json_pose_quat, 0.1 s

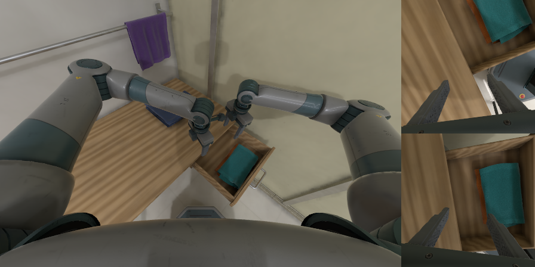R 553 -163 911, 7 5 -100, -86 -50 -9, 80. L 457 5 911, 8 5 -100, -86 -50 -9, 80. Base. Head 0 55. Camera 128 -4 1482, 58 0 -82, 0 -100 0
{"right": {"position": [0.553, -0.163, 0.911], "rotation": [0.040, -0.866, 0.499, -0.019], "gripper": 0.080}, "left": {"position": [0.457, 0.005, 0.911], "rotation": [0.039, -0.865, 0.499, -0.021], "gripper": 0.080}, "base": [0.000, 0.000, 0.000], "head": [0.001, 0.951]}

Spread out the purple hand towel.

{"right": {"position": [0.552, -0.162, 0.912], "rotation": [0.037, -0.864, 0.502, -0.021]}, "left": {"position": [0.456, 0.006, 0.911], "rotation": [0.038, -0.865, 0.499, -0.022]}, "base": [0.041, 0.015, 0.109], "head": [0.001, 0.950]}
